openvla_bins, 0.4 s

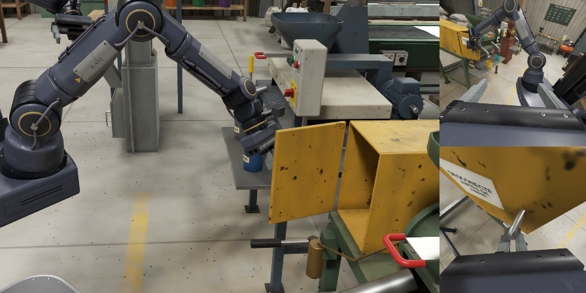R 148 67 1164, 45 89 5, -57 33 -75, 10. L -425 -320 1404, 37 66 -66, -89 3 -46, 110. Camera 1427, 2 -91 -42

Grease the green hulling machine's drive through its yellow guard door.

165 155 75 129 79 106 1 129 128 128 128 128 128 255
